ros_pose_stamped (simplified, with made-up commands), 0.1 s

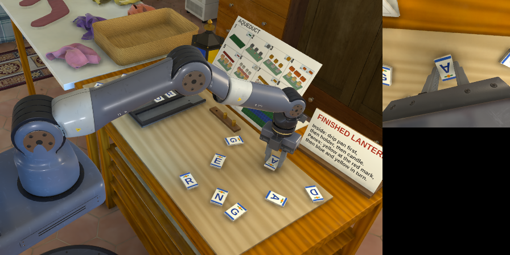R 646 -297 35, -1 0 -100, 19 -98 0, 34. Base. Camera -189 -713 878, 56 53 -64, 72 -69 6
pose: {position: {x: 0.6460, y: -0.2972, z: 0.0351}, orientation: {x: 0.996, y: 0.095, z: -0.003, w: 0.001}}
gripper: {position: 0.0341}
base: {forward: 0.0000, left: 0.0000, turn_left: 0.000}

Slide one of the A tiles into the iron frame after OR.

pose: {position: {x: 0.6468, y: -0.2870, z: 0.0592}, orientation: {x: 0.999, y: 0.051, z: -0.004, w: 0.001}}
gripper: {position: 0.0001}
